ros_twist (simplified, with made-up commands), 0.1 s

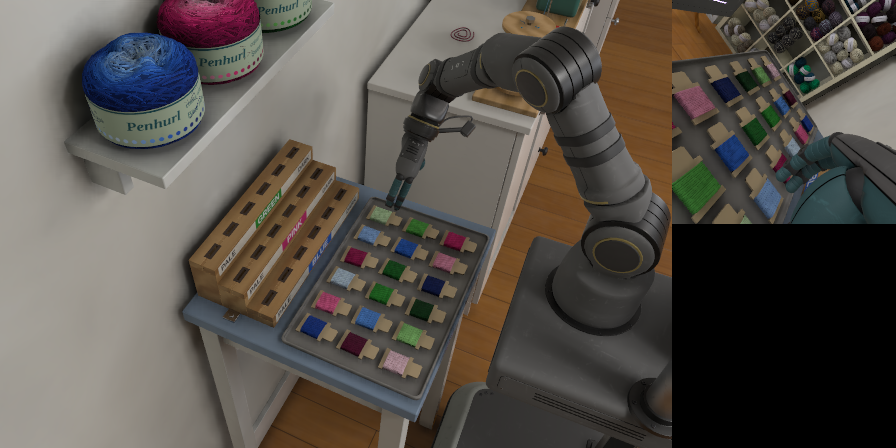R 424 -91 84, 15 2 -99, 1 100 2, 48, tips 13 9 105, 18 70 106, 4 70 105. Base. Camera 184 726 922, 28 -61 -74, -91 -42 0

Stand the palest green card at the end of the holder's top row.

twist: {linear: {x: 0.072, y: -0.003, z: -0.093}, angular: {x: 0.05, y: 0.62, z: 0.02}}
gripper: {position: 0.038}
thumb: {thumb_x: 0.000, thumb_y: 0.080, thumb_z: -0.010}
index: {index_x: 0.000, index_y: -0.049, index_z: -0.010}
middle: {middle_x: 0.000, middle_y: -0.022, middle_z: -0.010}
cmd_vel: {linear: {x: 0.000, y: 0.000}, angular: {z: 0.00}}
